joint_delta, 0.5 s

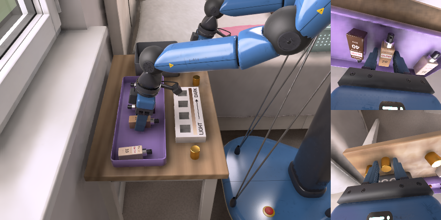R joints 9 -17 97 3 -65 -10, 369 -252 20, 26 0 -97, 0 100 0, 40. L joints -17 20 55 -5 -62 21, 571 81 22, 24 1 -97, -3 100 0, 44. Torso joints 740. Base. Camera 486 694 626, 1 -74 -67, -100 1 -2

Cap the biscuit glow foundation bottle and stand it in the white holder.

R500497501500506500463 L500500500501500496460 B500500500
